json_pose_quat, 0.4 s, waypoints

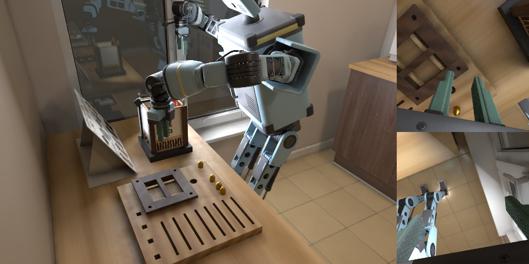R 258 -399 346, 0 0 -100, 0 -100 0, 110. L 507 225 195, 0 0 -100, -69 -73 0, 26. Base. Camera 673 1187 757, -26 -83 -49, -95 31 -1
{"right": {"position": [0.258, -0.399, 0.346], "rotation": [0.001, -1.000, 0.000, 0.000], "gripper": 0.110}, "left": {"position": [0.507, 0.225, 0.195], "rotation": [0.000, -0.930, 0.368, 0.001], "gripper": 0.026}, "base": [0.000, 0.000, 0.000]}

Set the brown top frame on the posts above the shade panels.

{"right": {"rotation": [0.001, -1.000, 0.000, 0.001]}, "left": {"position": [0.537, 0.318, 0.127], "rotation": [0.003, -0.797, 0.604, 0.003]}}
